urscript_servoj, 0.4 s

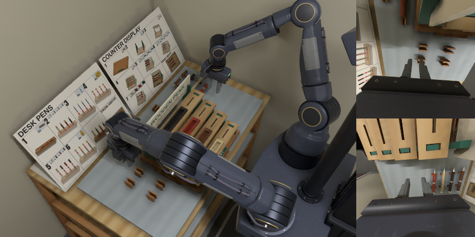R joints 16 33 24 99 -39 59 -62, 473 -217 971, -1 0 -100, 100 0 -1, 30. L joints 7 46 8 75 -29 62 -77, 574 247 944, 0 0 -100, -100 0 0, 18. Torso joints 553. Base. Camera 67 712 2058, 32 -52 -79, -84 -54 1
servoj([0.2732, 0.5715, 0.4235, 1.7288, -0.6741, 1.0384, -1.0796]) # right
rq_move(186) # right
servoj([0.1254, 0.8051, 0.1414, 1.3042, -0.5122, 1.0824, -1.3477]) # left
rq_move(212) # left
set_torso([0.553])
set_base([0.000, 0.000, 0.0000])

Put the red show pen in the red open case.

servoj([0.3685, 0.7843, 0.3942, 1.4542, -0.7388, 1.0481, -1.2410]) # right
servoj([0.1258, 0.8062, 0.1410, 1.3051, -0.5126, 1.0807, -1.3474]) # left
set_torso([0.554])
set_base([0.000, 0.000, -0.0004])
